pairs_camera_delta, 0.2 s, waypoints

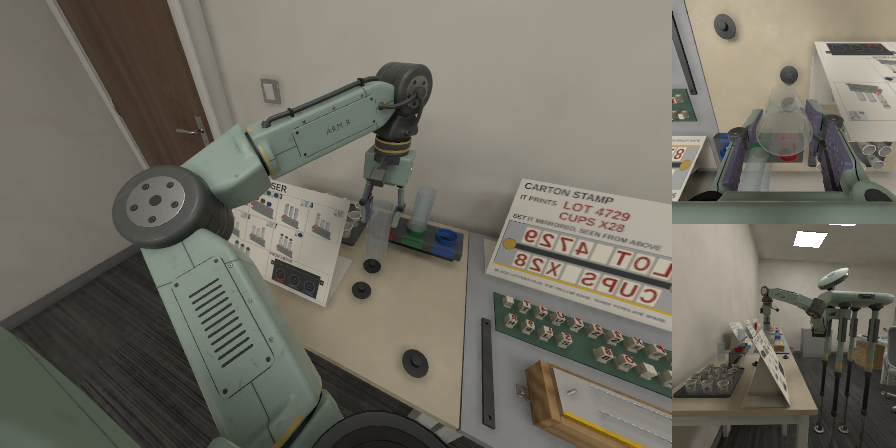R 101 -19 504, 0 78 62, -90 -28 35, 53. Base. Head 26 39. Camera 570, 0 -78 -63

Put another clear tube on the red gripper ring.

position x=+21 y=-30 z=+39 rotation rx=+0.5 ry=+0.1 rz=-0.2 grip=-8 | base forward=+0 left=+0 turn_left=+0.0 | head pan=-0.1 tilt=+0.0
